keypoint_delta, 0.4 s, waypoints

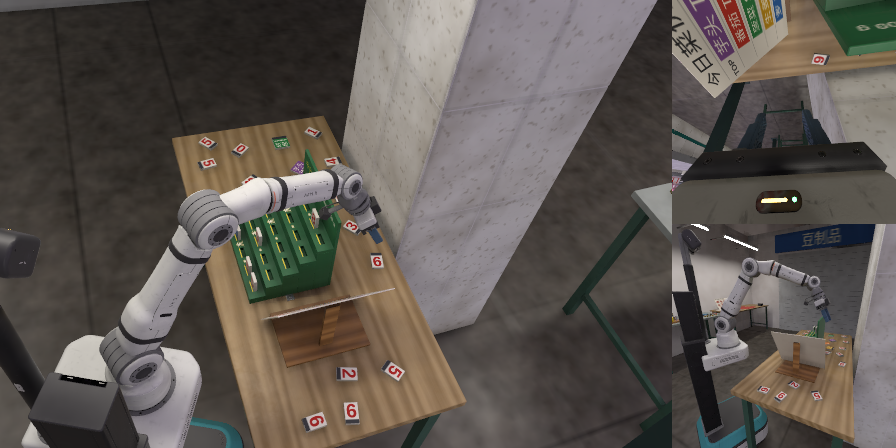R 241 1229 1010, 47 88 8, -27 6 96, 52. Base. Camera 1572, 9 77 64, 99 -11 0

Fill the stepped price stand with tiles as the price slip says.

R610533424450521489457517491 B500500500
